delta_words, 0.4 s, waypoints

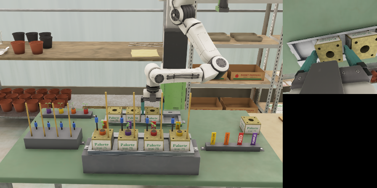R 58 676 1272, 0 100 0, -100 0 2, 90. Base. Camera 738, 0 41 91, 100 0 0

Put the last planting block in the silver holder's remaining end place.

R right 20 up 57 near 3 B500500500
